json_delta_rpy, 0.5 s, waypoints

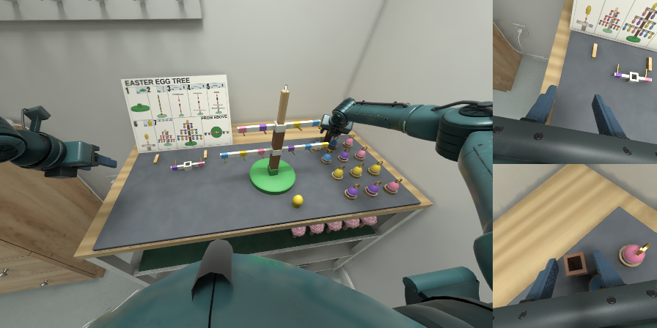R 684 -475 923, 55 -32 -78, -51 -86 -1, 54. L 480 338 1029, 57 0 -82, 0 -100 0, 56. Base. Camera 110 -12 1341, 71 -10 -70, -14 -99 0

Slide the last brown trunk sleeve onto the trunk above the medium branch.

{"right": {"position": {"x": -0.7, "y": -1.0, "z": 0.1}, "grip": 0.01}, "left": {"position": {"x": -0.2, "y": 0.2, "z": -0.1}, "rotation": {"roll": 0.0, "pitch": 0.1, "yaw": 0.1}}, "base": {"forward": 0.0, "left": -0.1, "turn_left": 0.0}}
